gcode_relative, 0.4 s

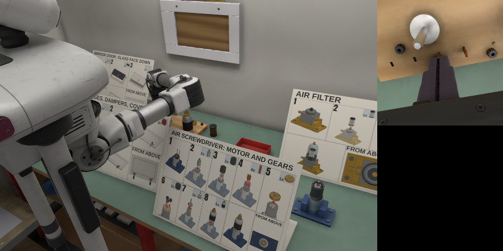R 749 262 864, 0 0 -100, 7 -100 0, 2. Base. Camera -69 -676 1638, 61 58 -55, 65 -76 -9

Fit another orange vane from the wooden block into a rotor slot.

G91 G1 X-0.1 Y-1.8 Z23.0 A0.0 B0.0 C1.0 S0.0
